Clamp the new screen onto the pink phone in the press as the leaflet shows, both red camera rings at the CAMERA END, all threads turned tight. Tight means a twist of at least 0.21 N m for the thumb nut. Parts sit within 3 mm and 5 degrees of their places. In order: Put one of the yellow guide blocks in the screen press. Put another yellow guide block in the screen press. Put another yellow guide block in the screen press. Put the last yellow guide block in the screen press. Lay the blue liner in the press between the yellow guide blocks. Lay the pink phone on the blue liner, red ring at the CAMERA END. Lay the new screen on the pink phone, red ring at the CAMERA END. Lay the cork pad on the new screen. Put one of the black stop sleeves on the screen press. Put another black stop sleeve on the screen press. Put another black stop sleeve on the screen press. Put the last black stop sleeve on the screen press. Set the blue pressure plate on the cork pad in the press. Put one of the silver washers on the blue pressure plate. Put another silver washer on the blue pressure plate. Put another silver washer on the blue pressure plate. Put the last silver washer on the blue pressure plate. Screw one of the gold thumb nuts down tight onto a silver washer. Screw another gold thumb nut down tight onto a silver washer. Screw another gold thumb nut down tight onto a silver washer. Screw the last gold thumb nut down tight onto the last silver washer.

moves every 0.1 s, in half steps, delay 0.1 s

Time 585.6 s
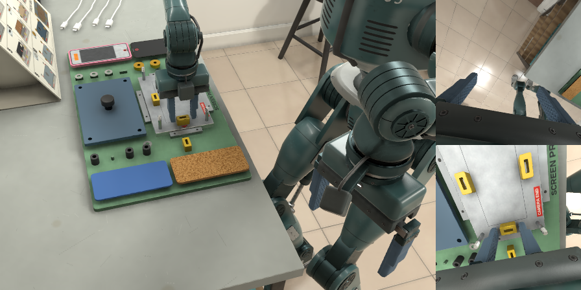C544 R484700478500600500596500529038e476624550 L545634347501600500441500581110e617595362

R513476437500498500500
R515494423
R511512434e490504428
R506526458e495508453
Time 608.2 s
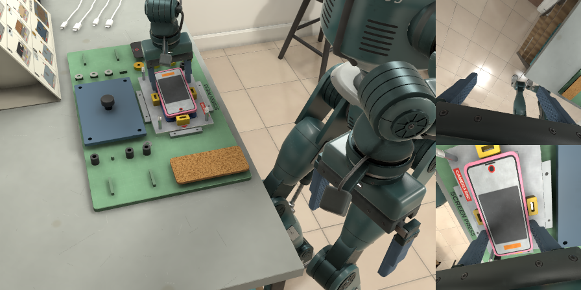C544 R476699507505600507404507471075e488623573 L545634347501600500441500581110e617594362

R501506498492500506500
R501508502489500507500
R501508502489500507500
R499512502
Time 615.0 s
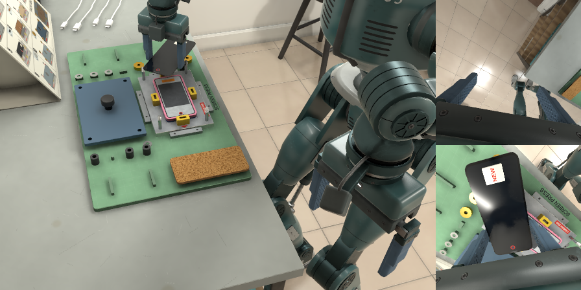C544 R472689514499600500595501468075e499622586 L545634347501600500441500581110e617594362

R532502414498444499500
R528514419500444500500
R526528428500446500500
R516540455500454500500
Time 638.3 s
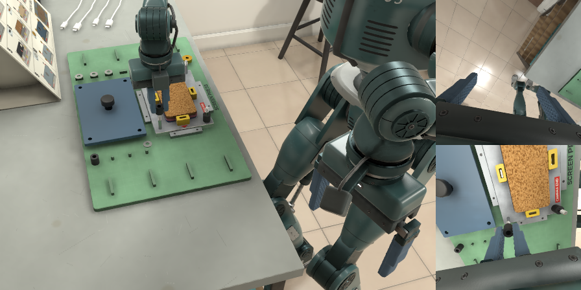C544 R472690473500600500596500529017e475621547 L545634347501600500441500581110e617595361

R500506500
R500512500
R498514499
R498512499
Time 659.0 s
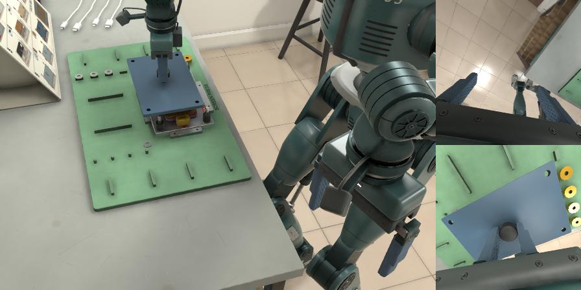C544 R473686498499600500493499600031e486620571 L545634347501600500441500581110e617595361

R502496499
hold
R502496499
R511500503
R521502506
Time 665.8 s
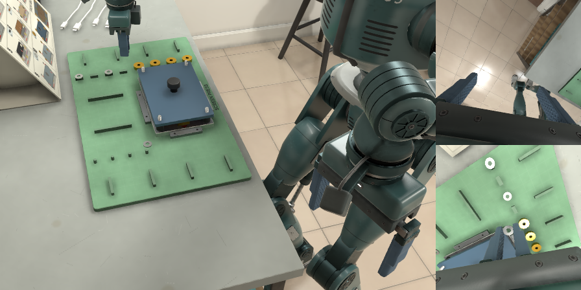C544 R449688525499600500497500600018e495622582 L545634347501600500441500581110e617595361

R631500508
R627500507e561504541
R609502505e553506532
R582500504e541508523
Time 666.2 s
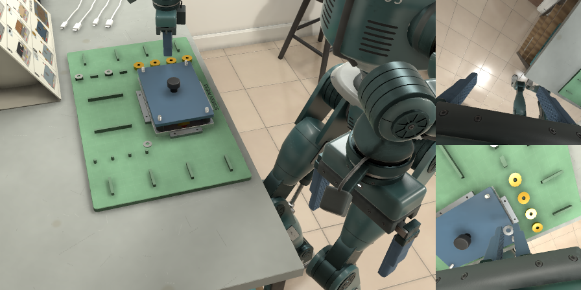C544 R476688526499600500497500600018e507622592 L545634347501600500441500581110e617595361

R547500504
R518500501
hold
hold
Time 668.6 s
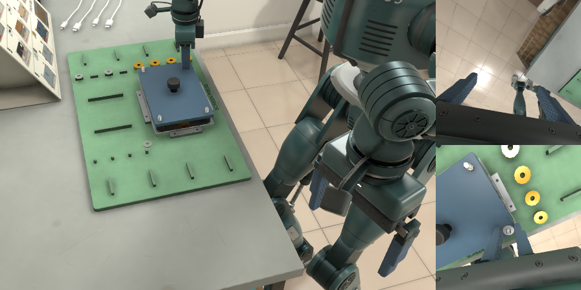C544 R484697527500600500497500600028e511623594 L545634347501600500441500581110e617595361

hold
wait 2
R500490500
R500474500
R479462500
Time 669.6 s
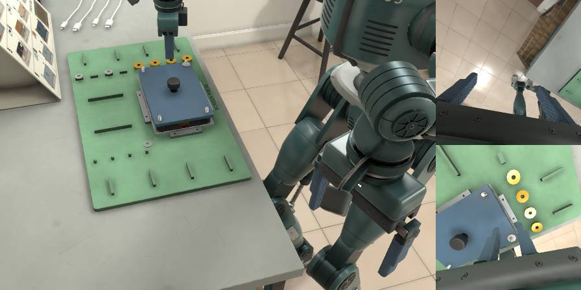C544 R471689527500600500497500600030e508622593 L545634347501600500441500581110e617595361

R390500498
R392502499501500502500
R392504499
R400516499
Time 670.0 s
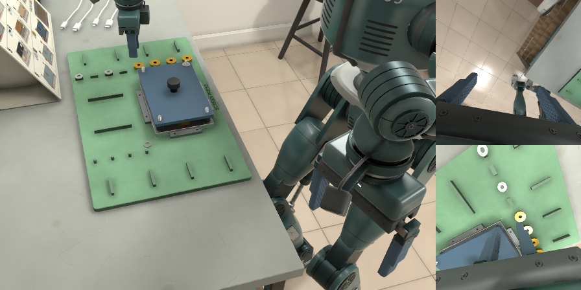C544 R449689527500600500497500600030e498622585 L545634347501600500441500581110e617595361

R416538500e455498453
R446554500
R475558501
R495546503
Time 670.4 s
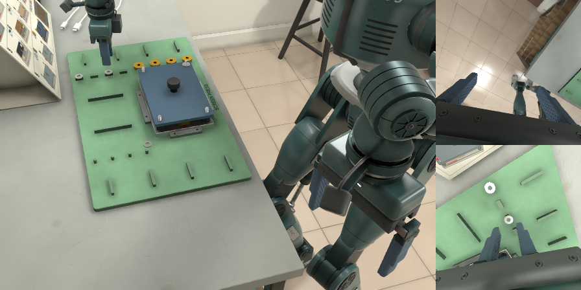C544 R434697526500600500497500600030e489622575 L545634347501600500441500581110e617594361

R499522502
hold
hold
hold
R502510501500498500500
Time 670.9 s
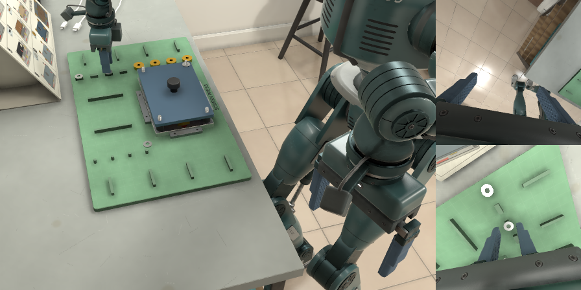C544 R433701527500600501497499600030e488623573 L545634347501600500441500581110e617594361

R500518500
R500520500
R500516500
hold
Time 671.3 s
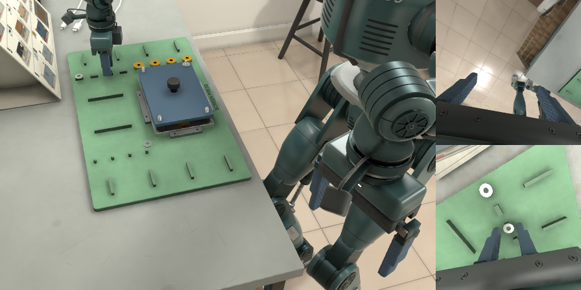C544 R434704527500600501496499600030e487624573 L545634347501600500441500581110e617594361

hold
R500500500
hold
R500500500500500500470
hold
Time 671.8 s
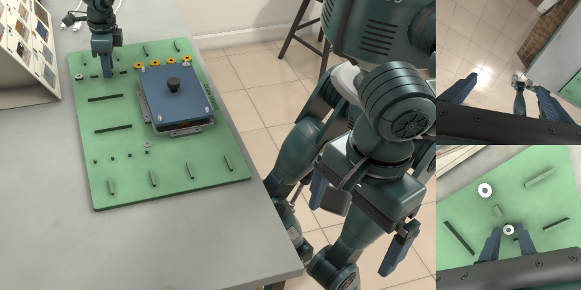C544 R434705527500600501496499600028e487624573 L545634347501600500441500581110e617594361

hold
hold
hold
hold
R500452500
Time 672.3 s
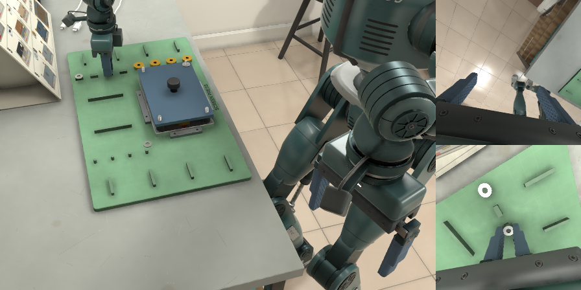C544 R434705527500600501496499600018e487624573 L545634347501600500441500581110e617594361

R505408497
R533406489
R565440480
R586472471
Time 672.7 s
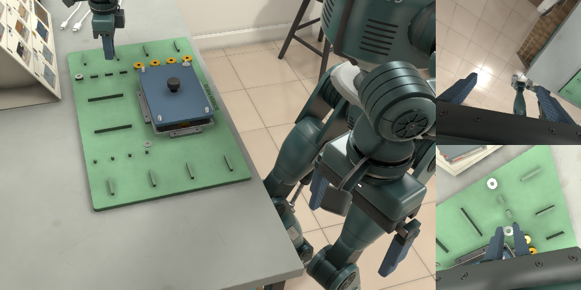C544 R438690525499600500496499600018e490621576 L545634347501600500441500581110e617594361

R591490469
R581500474
R560502482
R533502489
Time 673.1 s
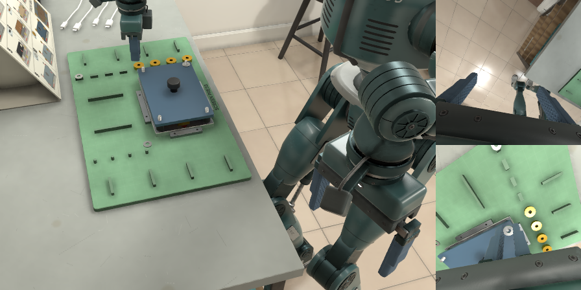C544 R455688520499600501496499600018e495621582 L545634347501600500441500581110e617594361

R512500495
hold
hold
R498514499
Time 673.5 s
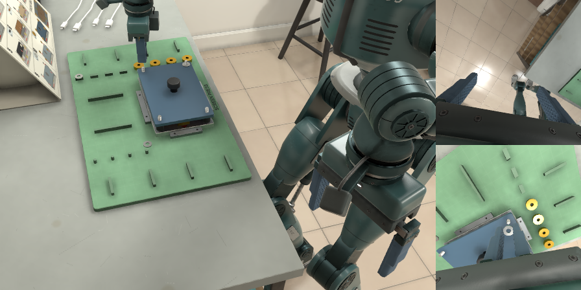C544 R458688519499600501496499600018e495621583 L545634347501600500441500581110e617594361

R498526499
R498530499
R498524501
R499516502
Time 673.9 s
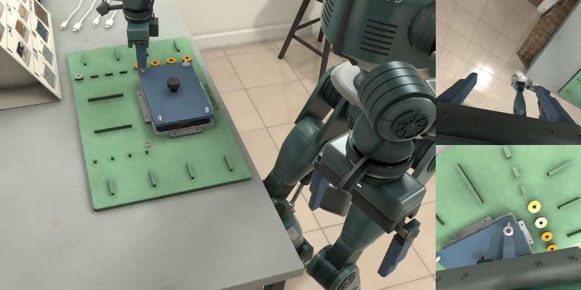C544 R457693519499600501496499600018e495622582 L545634347501600500441500581110e617594361

R500510500
R500508500
R500510500
R500514500
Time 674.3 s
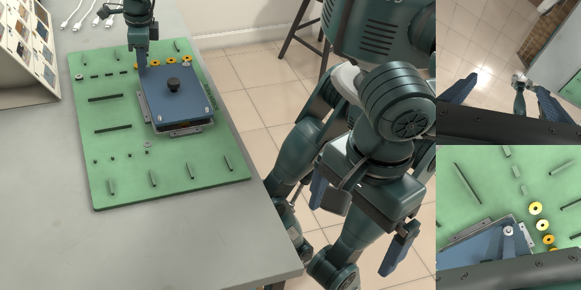C544 R457695519499600501496499600018e494622581 L545634347501600500441500581110e617594361

R500516500
R500510500
hold
hold
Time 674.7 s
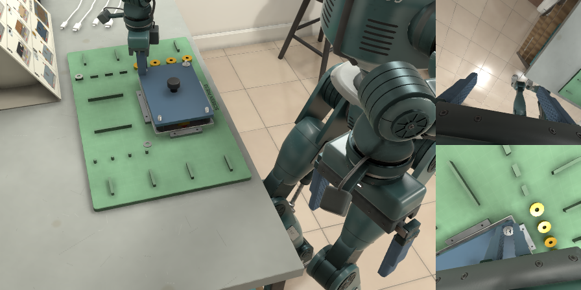C544 R457697519499600501496499600018e494623581 L545634347501600500441500581110e617594361

R500500500500500500512
hold
hold
hold
hold
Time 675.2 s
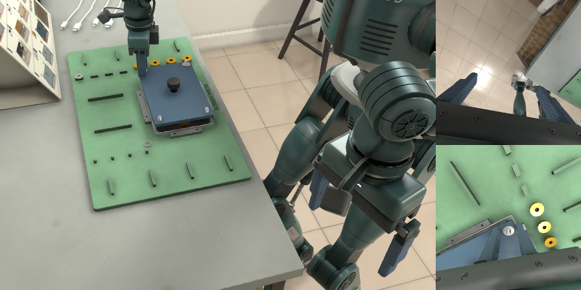C544 R457697519499600501496499600030e494623581 L545634347501600500441500581110e617594361

hold
R500496500
R500482500
R494466500
R462460501
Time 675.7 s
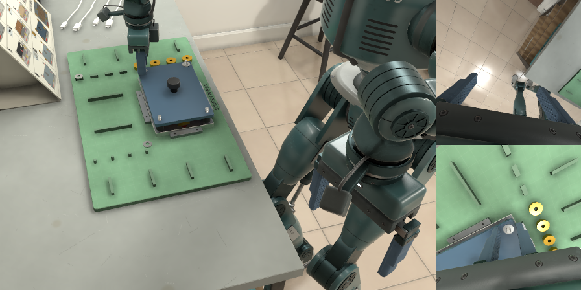C544 R457695519499600501496499600030e494622581 L545634347501600500441500581110e617594361

R424464504
R398478505e464488460 Le499500502
R390492505
R386498506
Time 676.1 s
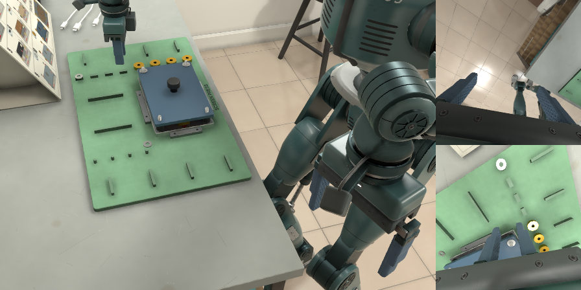C544 R438688520500600500496500600030e488620574 L545634347501600500441500581110e617594362

R389506507
R400526506
R420546503
R453560503
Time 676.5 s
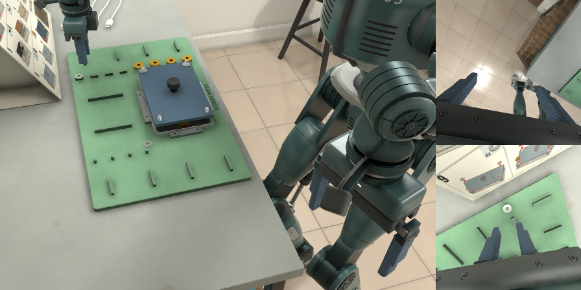C544 R418693521501600500496500600030e480622560 L545634347501600500441500581110e617594362

R482558503
R499538502
hold
hold
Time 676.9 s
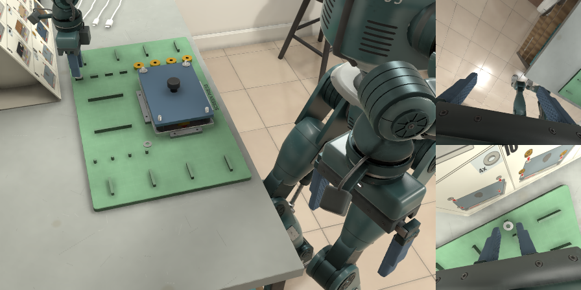C544 R416701521500600500496500600030e478625557 L545634347501600500441500581110e617594362

hold
R500510500
R502520501
R502522501
R500516500
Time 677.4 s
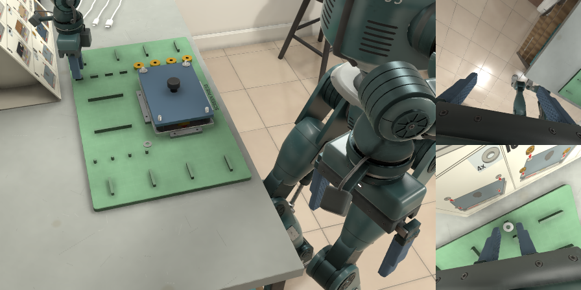C544 R416703521500600500496500600030e478626556 L545634347501600500441500581110e617594362

R500508500
hold
R500500500
hold
R500500500500500500470
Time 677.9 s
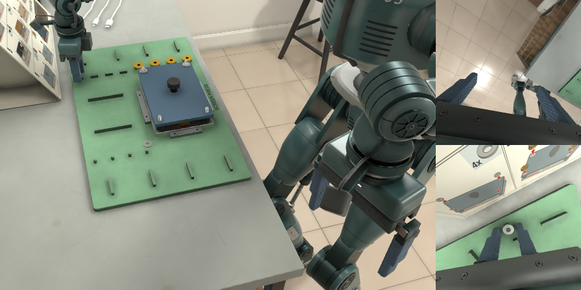C544 R416705521500600500496500600030e478627556 L545634347501600500441500581110e617594362

hold
hold
hold
hold
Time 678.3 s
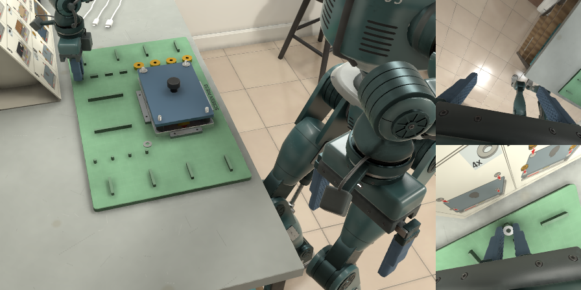C544 R416705521500600500496500600018e478627556 L545634347501600500441500581110e617594362

hold
R500452500
R504408495
R528406475
R556442452
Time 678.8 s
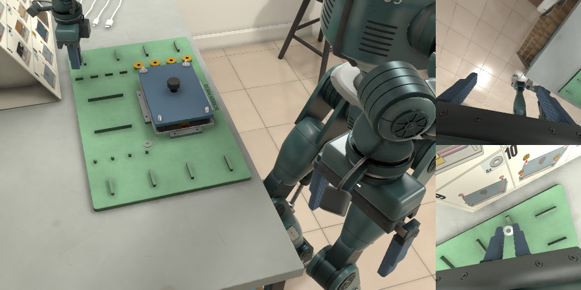C544 R418691519500600500496500600018e480622560 L545634347501600500441500581110e617594362

R575474437
R584490429e506488508
R586498428e501490502
R584500427e496496493
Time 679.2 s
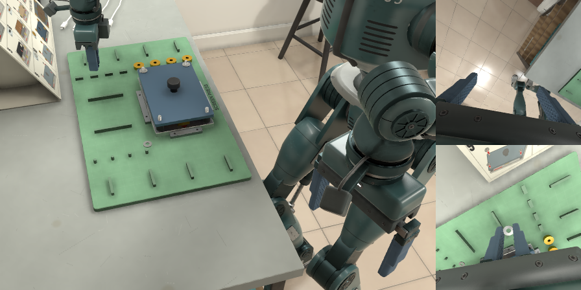C544 R432688507499600501496499600018e481620563 L545634347501600500441500581110e617594362

R584502427e494496486
R586502428
R586500428
R584500427
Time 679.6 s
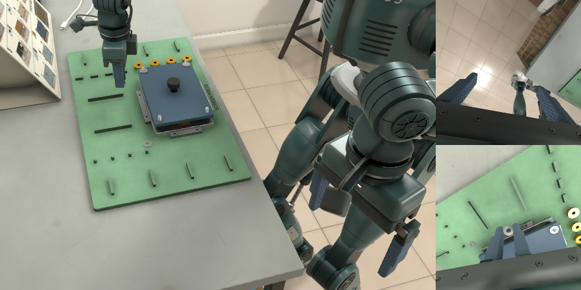C544 R450688492499600501496499600018e480619560 L545634347501600500441500581110e617594362

R584500429
R581500430
R567500443e486496456
R550500459e490496464
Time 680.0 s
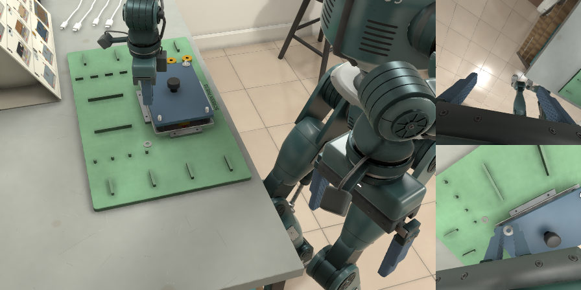C544 R467688477499600501496499600018e476619551 L545634347501600500441500581110e617594362

R528500477e495496482
Re498498491
hold
hold
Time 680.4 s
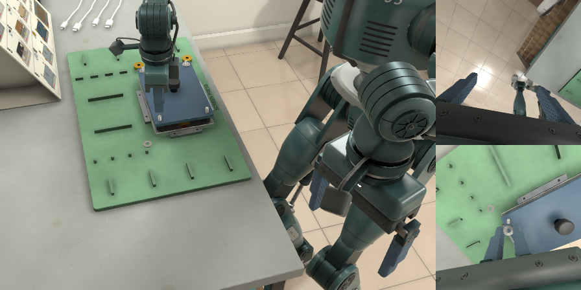C544 R472688472500600500496500600018e475618546 L545634347501600500441500581110e617594362

hold
hold
R498514501
R496526501
R498530499
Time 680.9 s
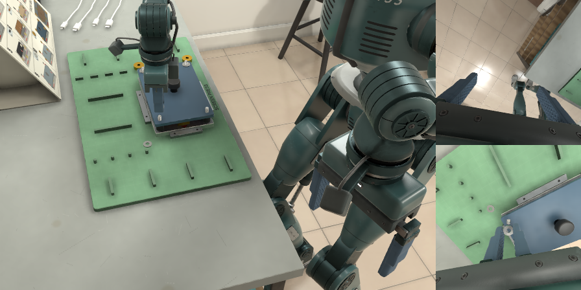C544 R472689473500600500496500600018e475619546 L545634347501600500441500581110e617595362

R498524499
R500518500
R500510500
R500508500
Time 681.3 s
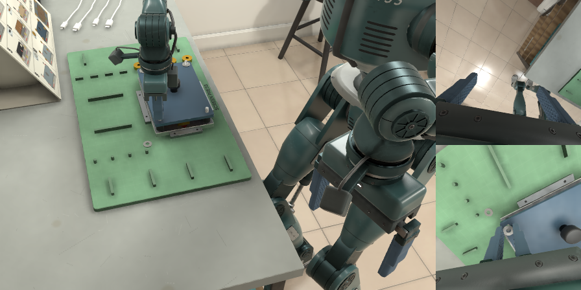C544 R471694473500600500496500600018e475621545 L545634347501600500441500581110e617595362

R500510500
R500514500
R500516500
hold
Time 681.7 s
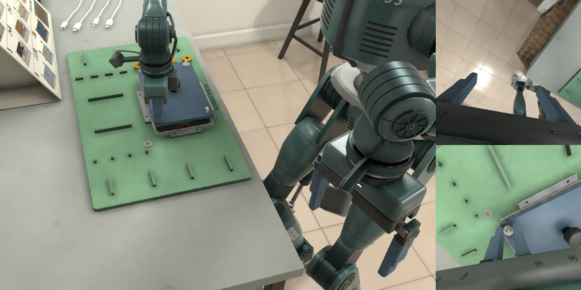C544 R471696473500600500496500600018e474622545 L545634347501600500441500581110e617595362

hold
hold
R500500500
R500500500500500500512
hold
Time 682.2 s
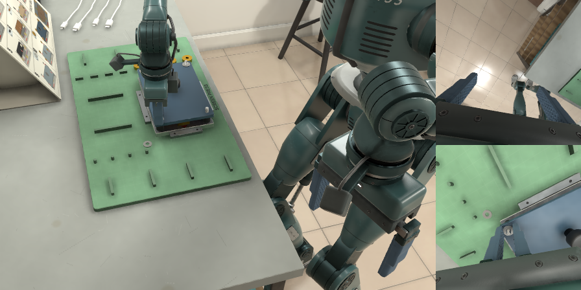C544 R471697473500600500496500600018e474622545 L545634347501600500441500581110e617595362

hold
hold
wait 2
R500490500
R500472500
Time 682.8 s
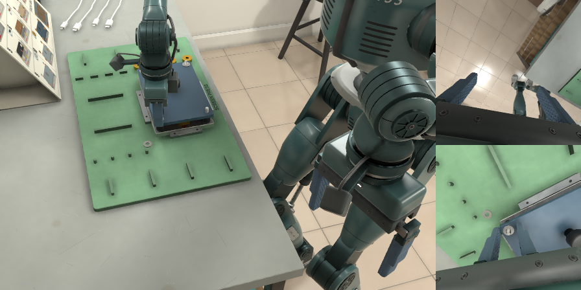C544 R471697473500600500496500600030e474622545 L545634347501600500441500581110e617595362

R498464493500522500500
R493470483500560500500
R485482475500590500500
R480492469500600500500e494496471
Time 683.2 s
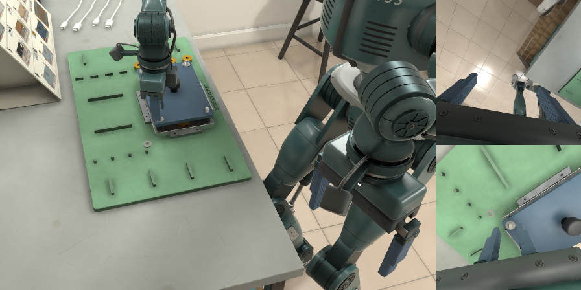C544 R471691471500600500515500599030e474620544 L545634347501600500441500581110e617595362

R479500465500602500500e494498465
R479508465500602500500e494502463
R485516473500592500500e496506472
R492518485499574502500
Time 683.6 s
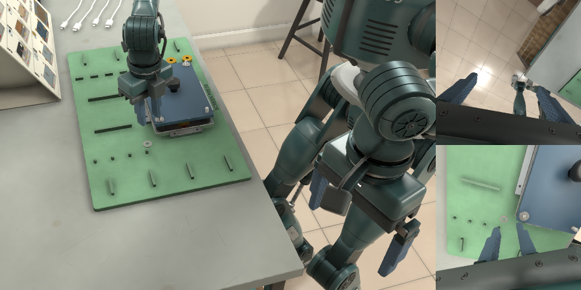C544 R466691464500600500577500563030e473620537 L545634347501600500441500581110e617594362

R497516495499550502500
R498508499
R500502500500506500500
R500500500
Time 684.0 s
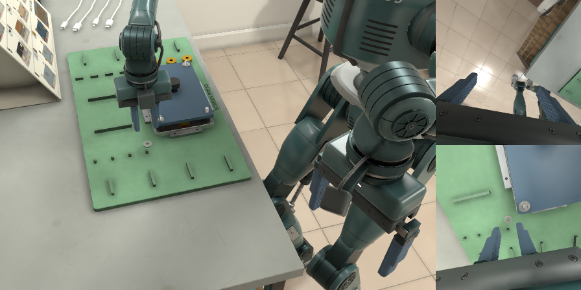C544 R465694462500600500596500530030e473622535 L545634347501600500441500581110e617594362

hold
R500514500
R500538500
R500554500
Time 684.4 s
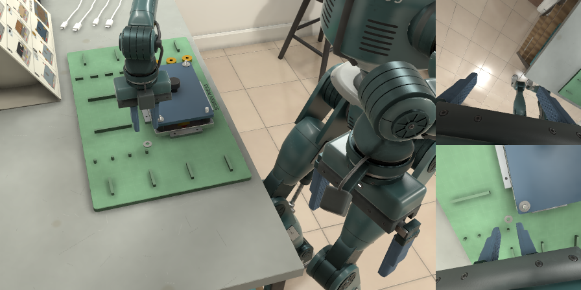C544 R465695462500600500596500529030e473622535 L545634347501600500441500581110e617594362

R500554500
R500540500
R500526500
R500514500
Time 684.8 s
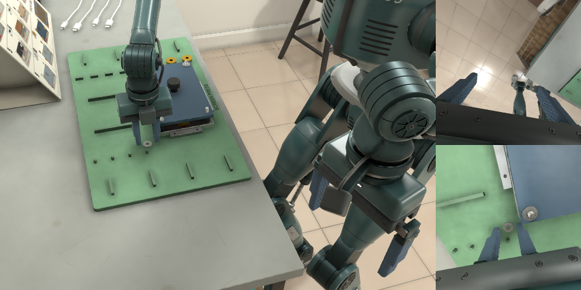C544 R465705462500600500596500529030e473627533 L545634347501600500441500581110e617594362

hold
hold
hold
R500500500500500500470
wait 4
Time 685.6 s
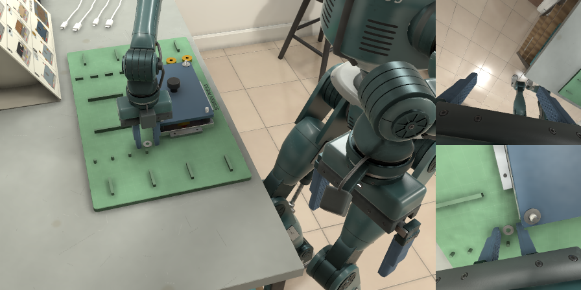C544 R465707462500600500596500529030e473628533 L545634347501600500441500581110e617594362

hold
hold
hold
hold
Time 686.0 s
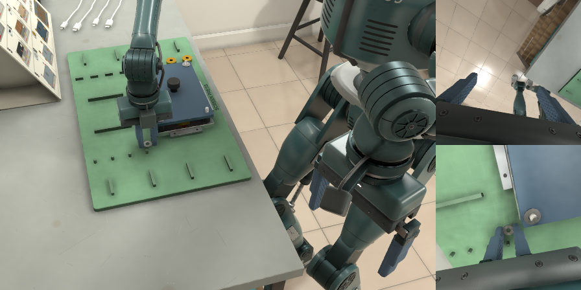C544 R465707462500600500596500529018e473628533 L545634347501600500441500581110e617594362

hold
R501480498
R501456498
R498432499
R503422503
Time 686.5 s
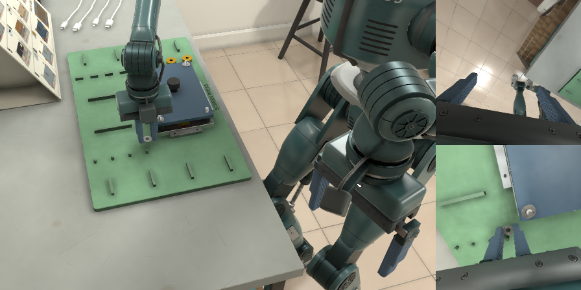C544 R465701462500600500596500529018e473626533 L545634347501600500441500581110e617594362

R532430520e503464530 Le500502500
R562450537e506470543
R583474550e508486550
R591490552e509494547
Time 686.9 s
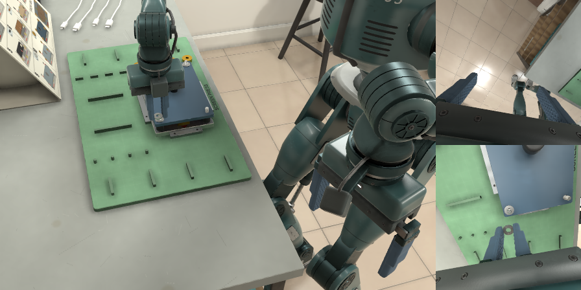C544 R476688468499600500596501529018e474619542 L545634347501600500441500581110e617594362

R594498555
R591502552
R575502543
R555500531
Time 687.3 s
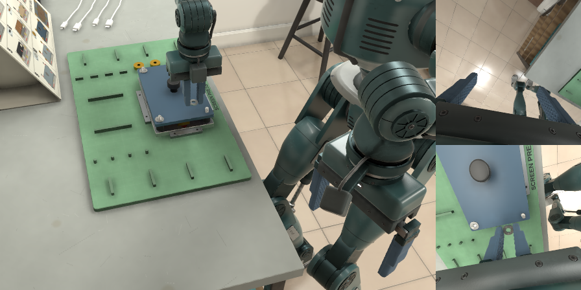C544 R493688478499600500596501529018e476619549 L545634347501600500441500581110e617594361

R530500517
hold
hold
hold
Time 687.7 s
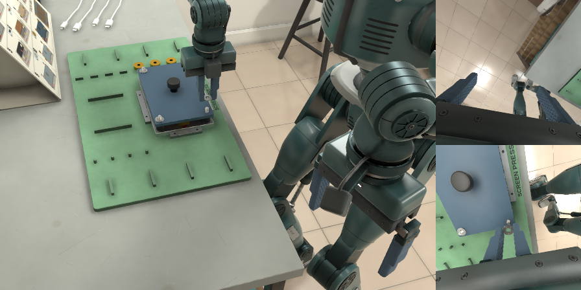C544 R498688481499600500596501529018e476619552 L545634347501600500441500581110e617594361

R500514500
R500526500
R500530500
R501526498
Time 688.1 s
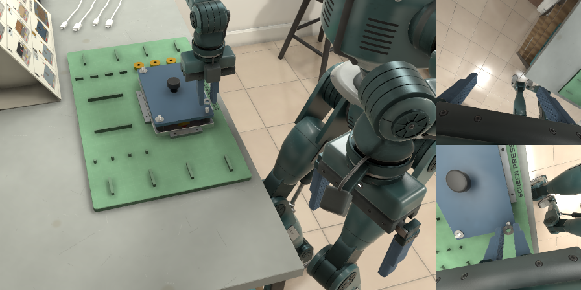C544 R498692481499600500596500529018e476621551 L545634347501600500441500581110e617594361

R500518500
R500512500
R500508500
R500510500
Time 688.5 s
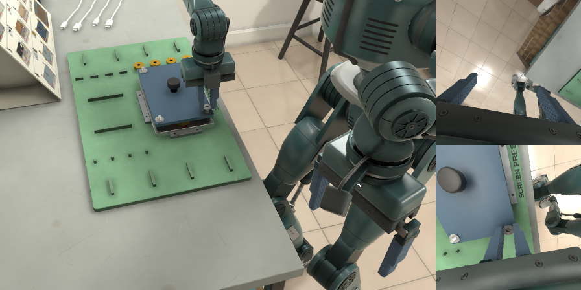C544 R498695481499600500596501529018e476623550 L545634347501600500441500581110e617594361

R500512500
R500516500
hold
R500504500
